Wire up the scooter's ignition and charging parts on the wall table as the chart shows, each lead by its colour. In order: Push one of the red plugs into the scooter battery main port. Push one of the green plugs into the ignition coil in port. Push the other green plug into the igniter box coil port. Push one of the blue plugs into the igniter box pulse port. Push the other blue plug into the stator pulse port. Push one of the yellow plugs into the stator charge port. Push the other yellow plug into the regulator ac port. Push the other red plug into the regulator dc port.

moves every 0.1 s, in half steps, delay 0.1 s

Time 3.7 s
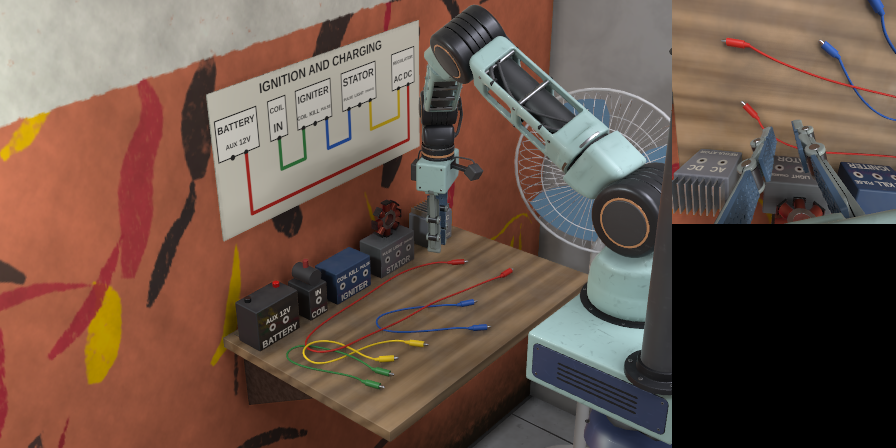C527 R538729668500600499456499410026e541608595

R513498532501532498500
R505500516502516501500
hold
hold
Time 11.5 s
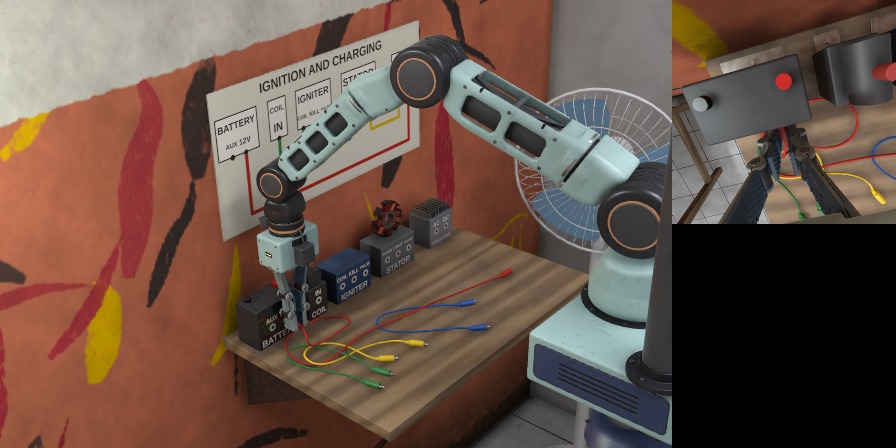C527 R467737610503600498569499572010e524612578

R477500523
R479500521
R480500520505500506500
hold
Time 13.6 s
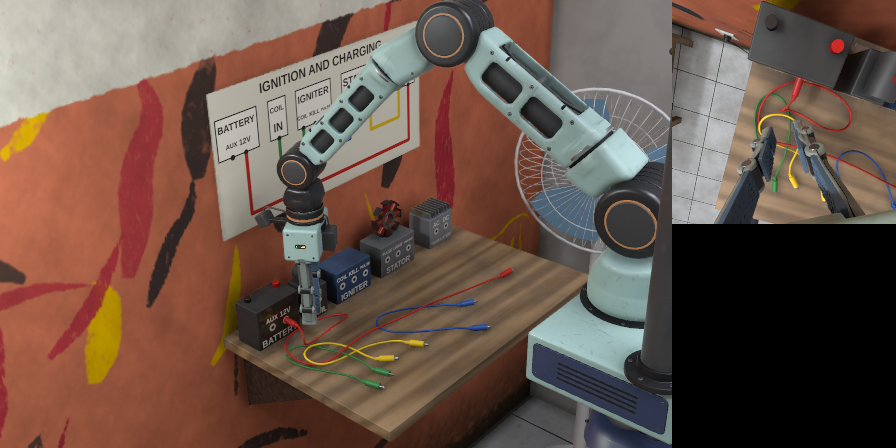C527 R476727601500600500509500600026e535596577

R533500463500396497500
R533500463500396497500
R535502464498396499500
R535502464500396500500
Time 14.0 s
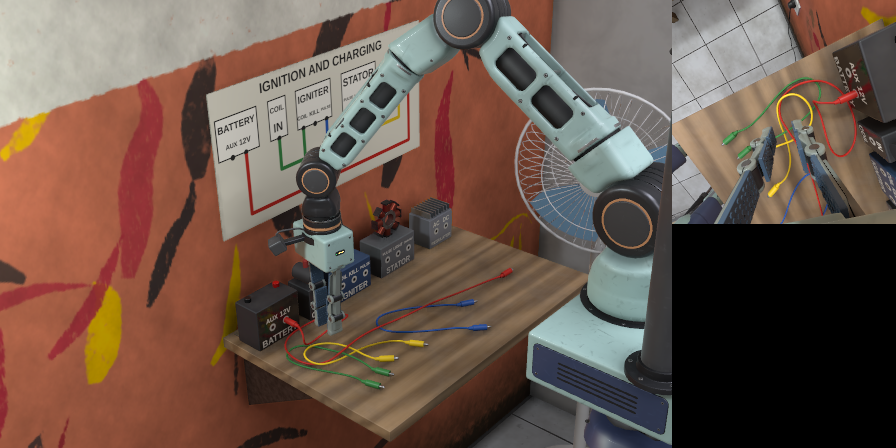C527 R483727592500600501434500575026e541592580

R535500461500396500500
R535502461498396499500
R535504464498396499500
R534508465498396499500
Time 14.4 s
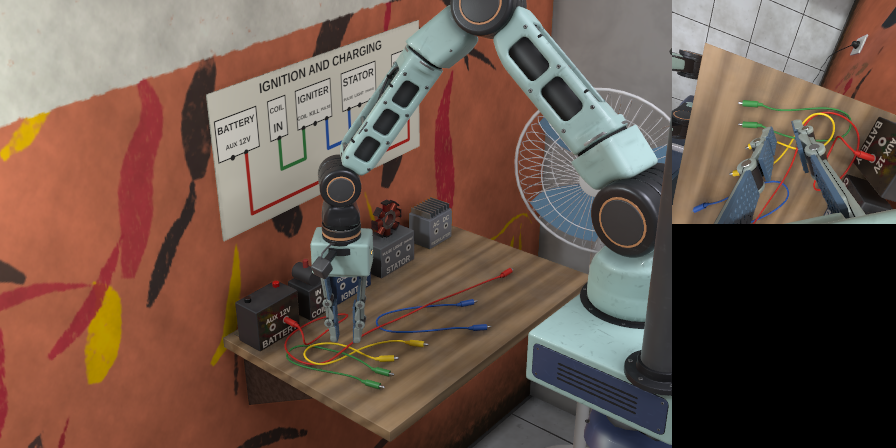C527 R491727584500600500400500505026e547590584

R532512464500398500500
R531518466500402500500
R526518472498418499500
R520514480498436499500
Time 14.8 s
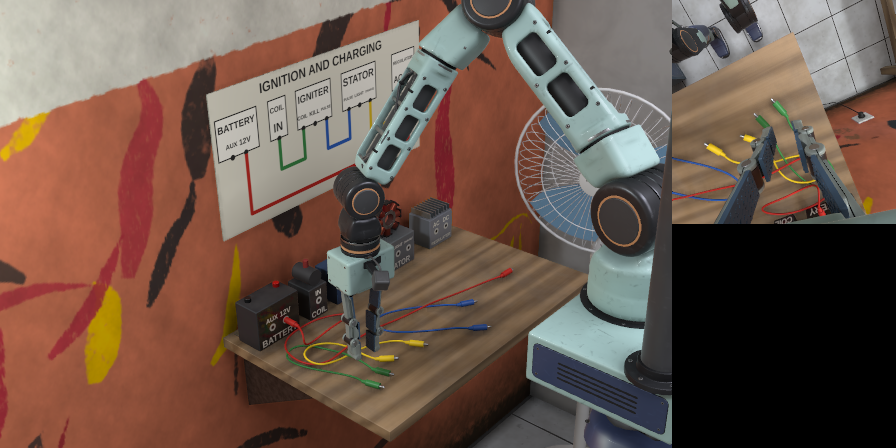C527 R498730576499600500425500434026e551590588

R511510488500460500500
R505506494500482500500
hold
hold
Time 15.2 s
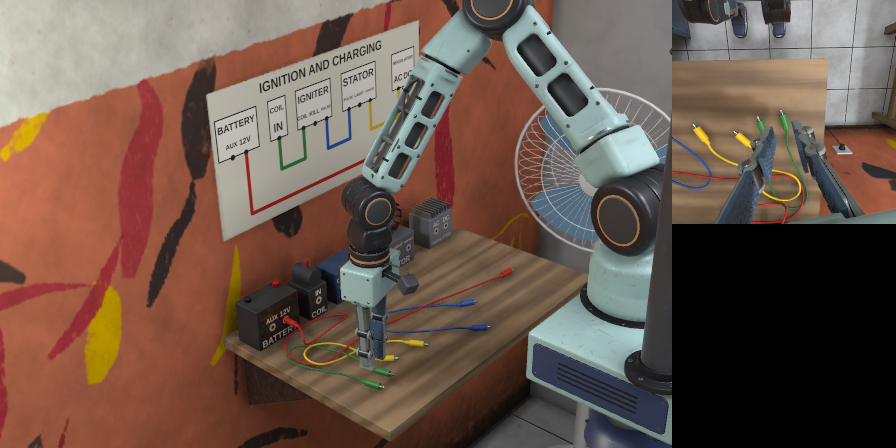C527 R501732573500600500451500413026e551592590

R500500500500500500500
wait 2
R499502502
R498508503
R495524504
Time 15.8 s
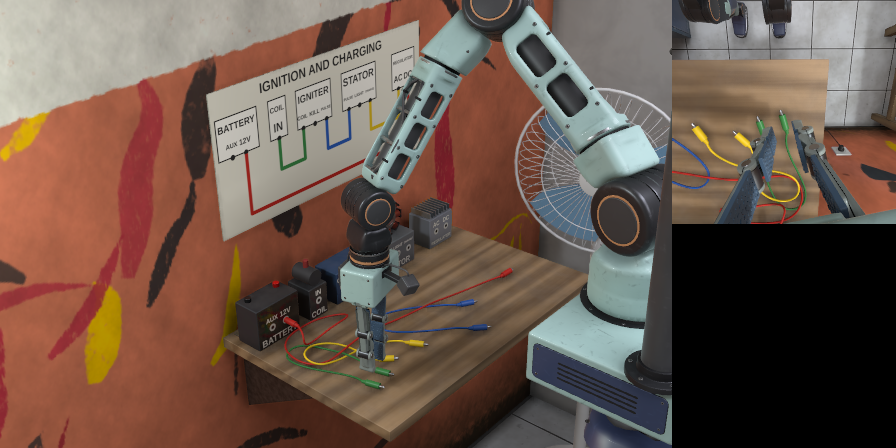C527 R501733573500600500452500412026e551592590

R492540504
R494546505
R498542503
R500530500
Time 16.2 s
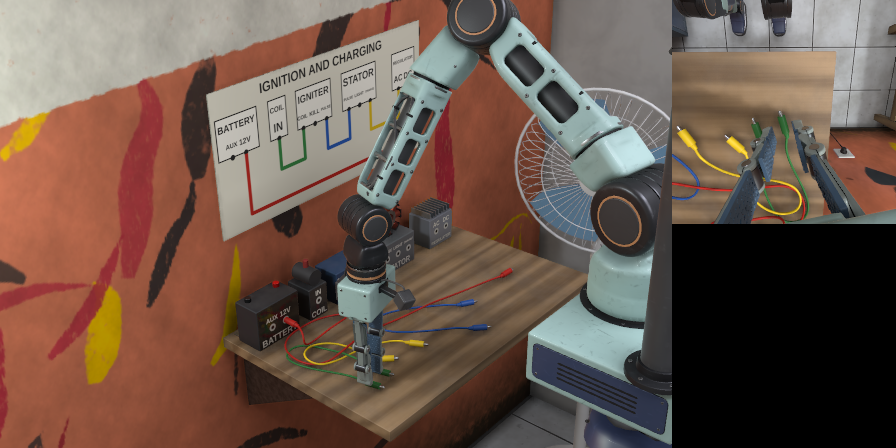C527 R499741574500600500452500412026e546597591

R500516500500502500474
R498506499
hold
hold
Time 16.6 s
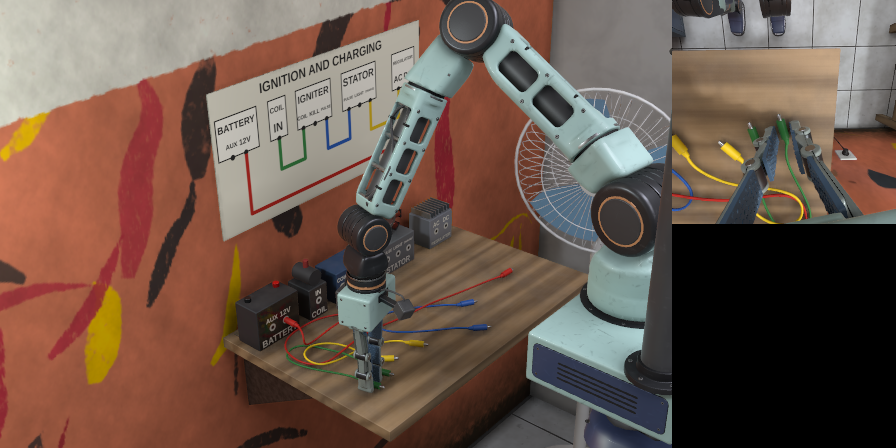C527 R499744574500600499451499413014e544600592

hold
hold
R500496500
R500488500
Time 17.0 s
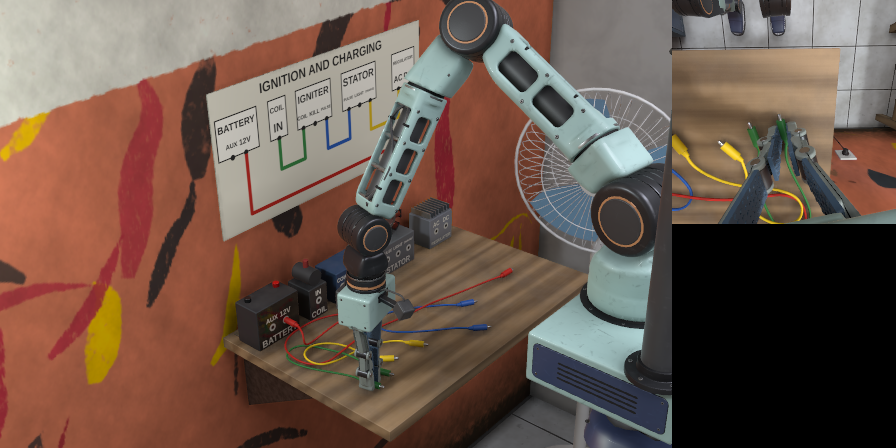C527 R499744574500600499451500413010e543600592

R502468501
R500454503500506500500
R500450507500520500500
R498456513500538500500
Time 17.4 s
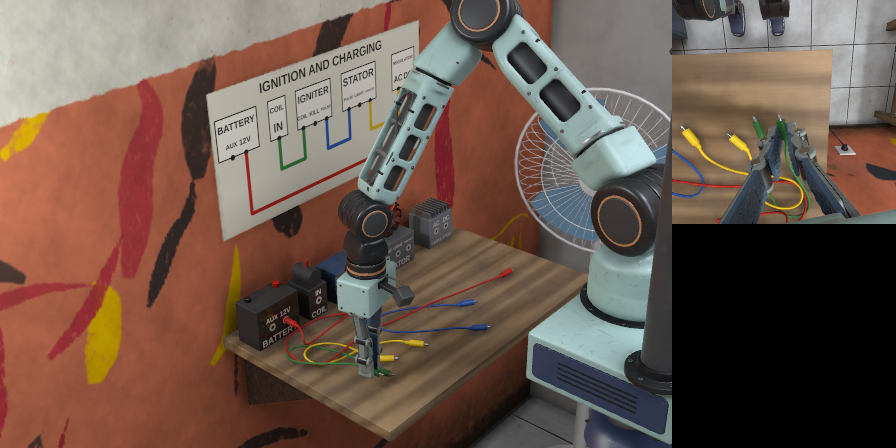C527 R499737575500600500448500415010e547596591

R496470525501562498500
R494486531500580500500
R494496538500592500500
R493500542500596500500
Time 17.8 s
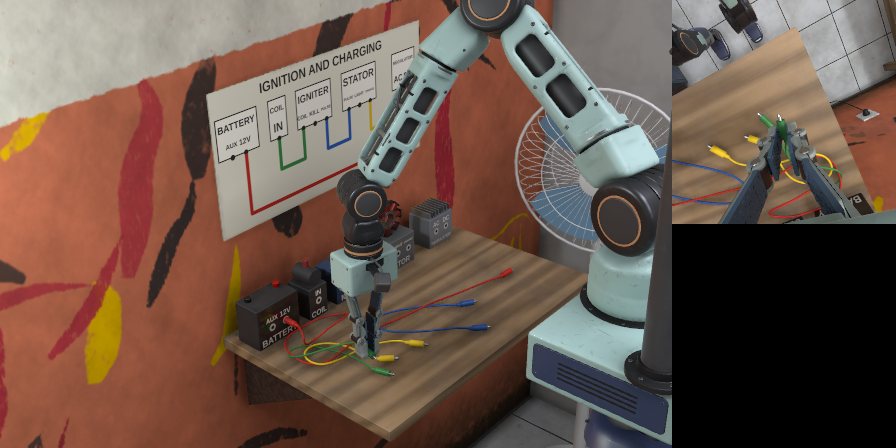C527 R498731580500600500413500451010e550591588

R494500541500596500500
R493500542502598501500
R495500544503598500500
R493500542500598500500
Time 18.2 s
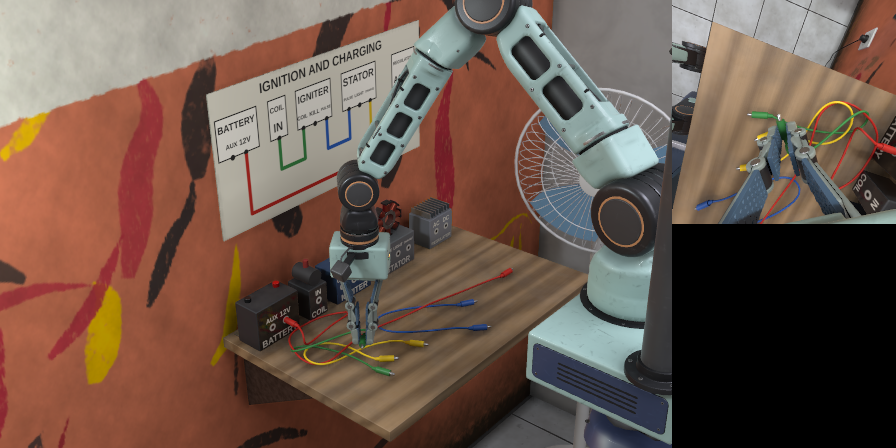C527 R497731590500600500403500523010e549590586

R493498542500598500500
R495498544502600501500
R494500541502598501500
R494502541500598500500
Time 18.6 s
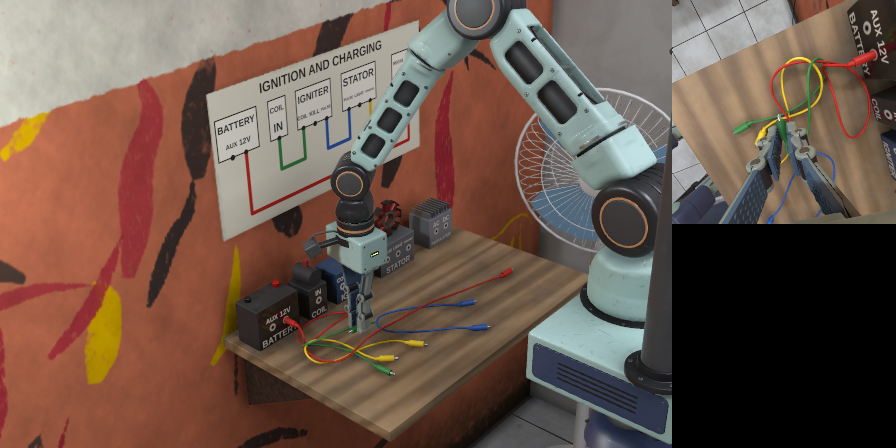C527 R496731599500600500446500584010e546590583

R496504542500598500500
R494508541500598500500
R494514541500596500500
R494520538500592500500
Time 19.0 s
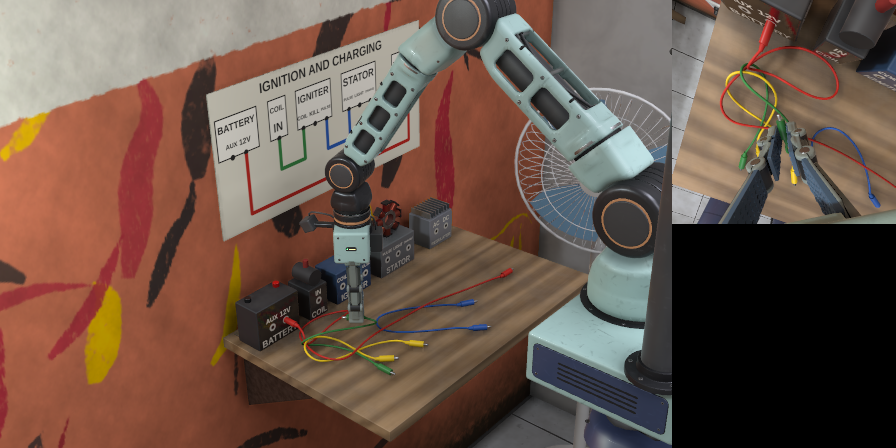C527 R494733608501600500518500598010e542592581

R496520532502578501500
R497516523502560501500
R498510513500536500500
R500506507500518500500
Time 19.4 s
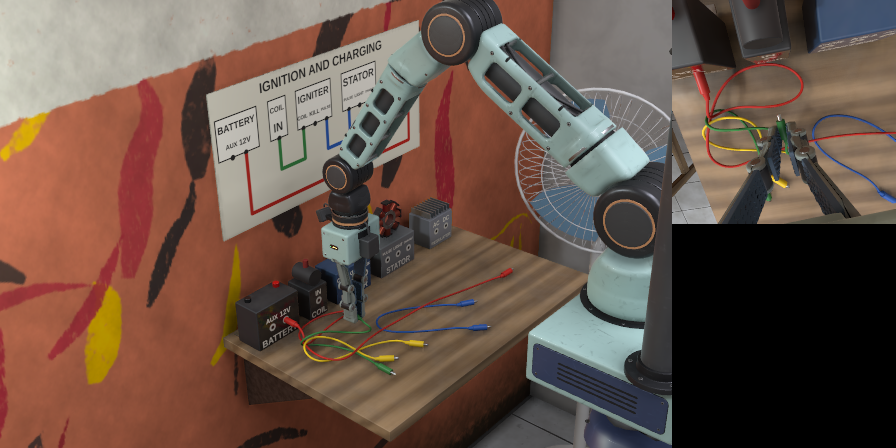C527 R494737614501600500565500576010e537597581

R500502503
hold
hold
hold
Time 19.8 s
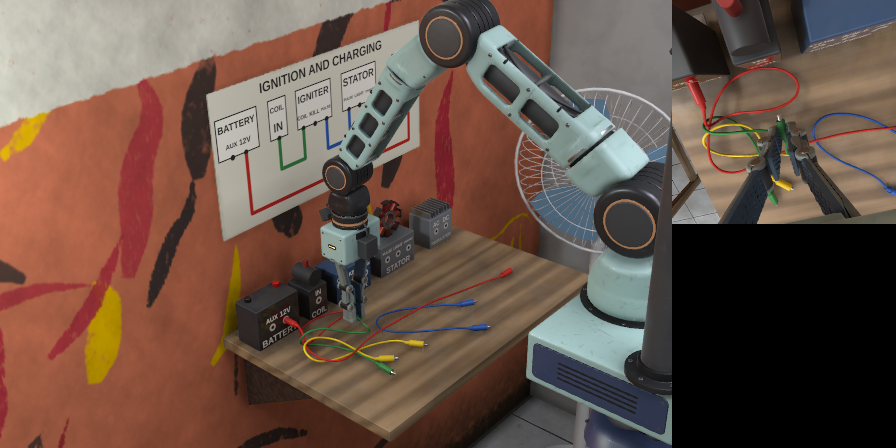C527 R494737615500600500569500572010e536598581

R498500503
R491500508
R481500518
R468500529
R462500537
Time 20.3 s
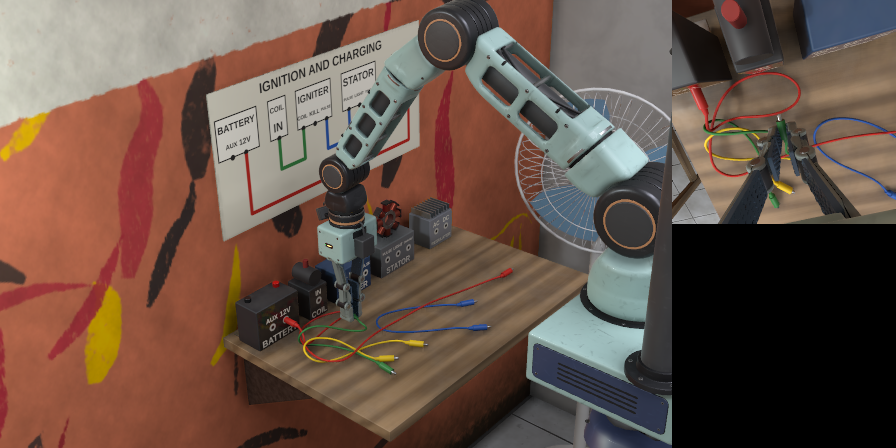C527 R491737617500600500569500572010e535599582

R462500537
R466500532
R473500525
R480500520
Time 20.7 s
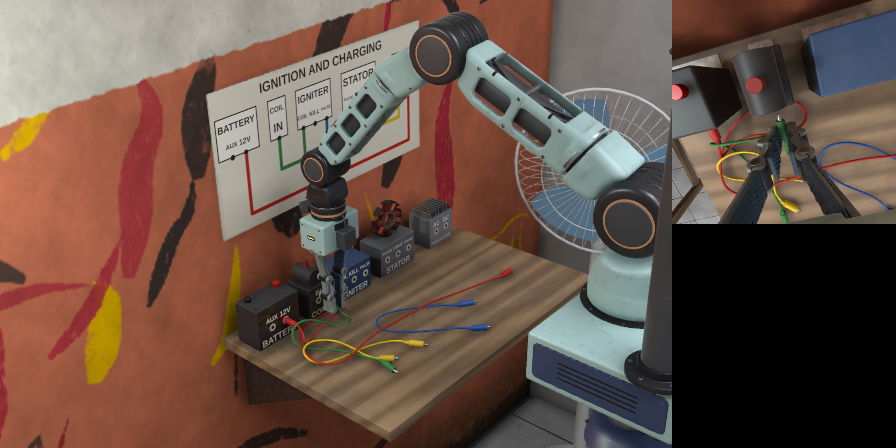C527 R483737624501600499569500572010e532606585

R482498517
R480500520
R473500525
R472500527
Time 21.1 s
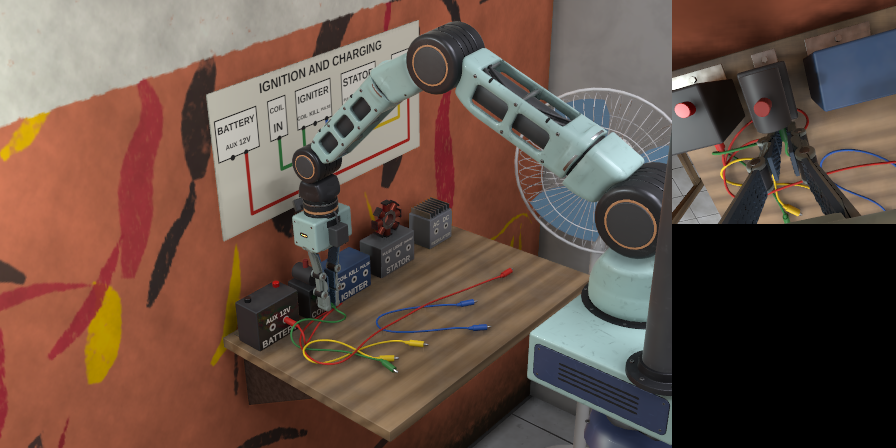C527 R482737626503600498569500572010e531610586

R473498525
hold
hold
R484498518
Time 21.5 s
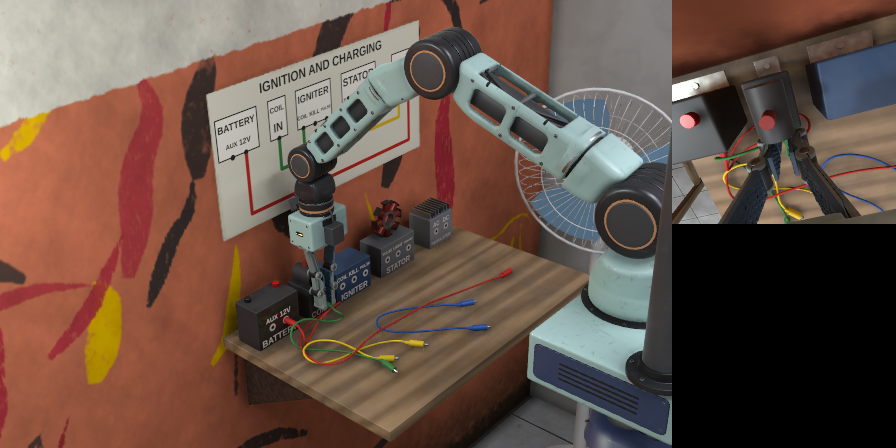C527 R480737628503600498569500572010e530612587

hold
R485498516
R493498510
R500498503505502504516
R502498501
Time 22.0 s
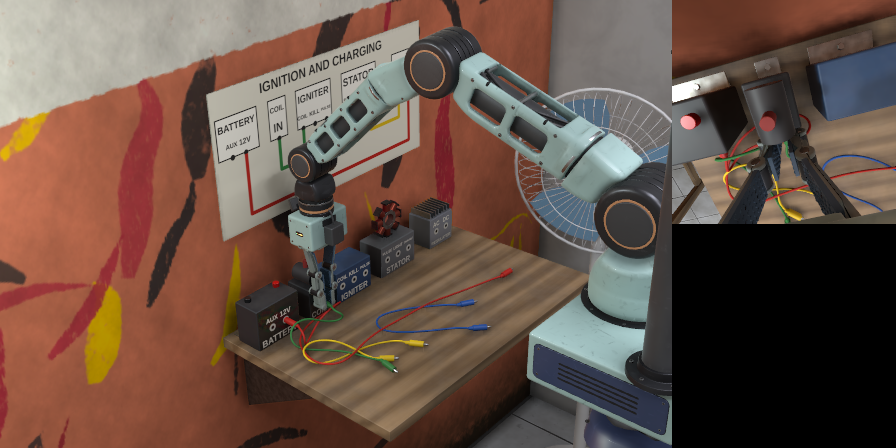C527 R480737628502600498569500572010e531611587

R505498496
R504496495
R505490494
R510476490
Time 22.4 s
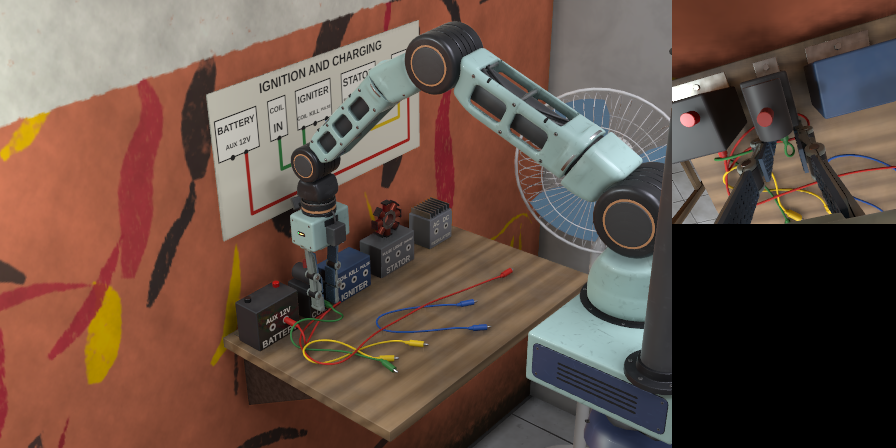C527 R480737628501600500569500572026e531609586

R515464484500498500500
R517460480500492500500
R519466479500482500500
R520480477500460500500
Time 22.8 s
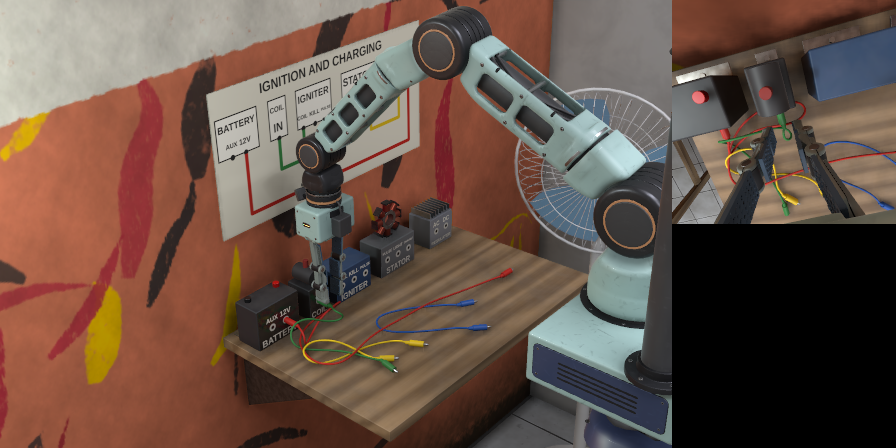C527 R483730624501600500568500574026e534602583

R521492473498438499500
R521498466498422499500
R523498463500410500500
R526500459500404500500
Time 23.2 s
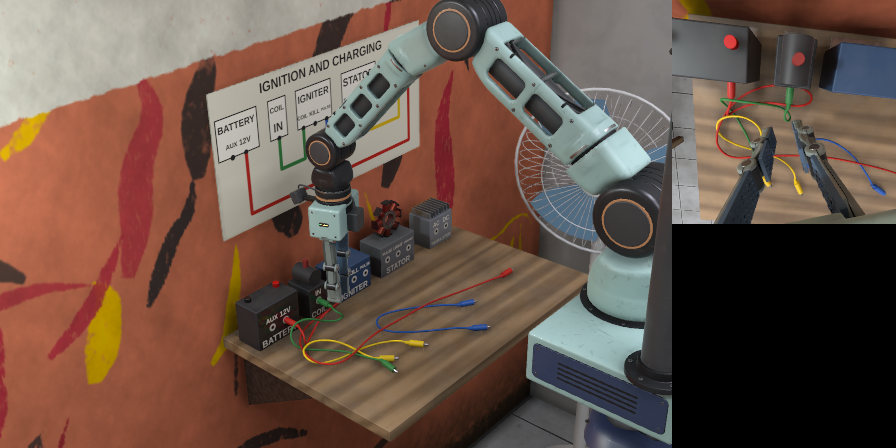C527 R487727618501600500530500595026e540596583

R527500458500402500500
R527502458500402500500
R526500459501402498500
R527500458500402497500
